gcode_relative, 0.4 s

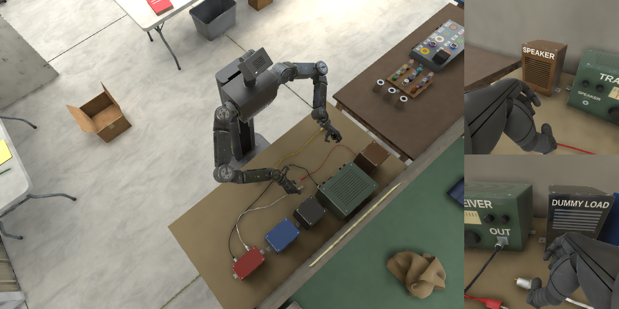R 560 -85 66, 16 60 -79, 96 -26 0, 20, tips 13 17 90, 14 62 92, 5 37 62, -8 33 56, -18 33 50. L 503 251 112, 50 -50 -71, -71 -71 0, 19, tips 13 -17 90, 14 -61 92, 6 -36 62, -8 -33 55, -18 -32 49. Base. Camera 808 -574 1674, -38 19 -91, 63 77 -10

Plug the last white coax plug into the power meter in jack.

T1 G91 G1 X-0.3 Y-0.5 Z-15.2 A-0.4 B0.1 C0.6 S19.7
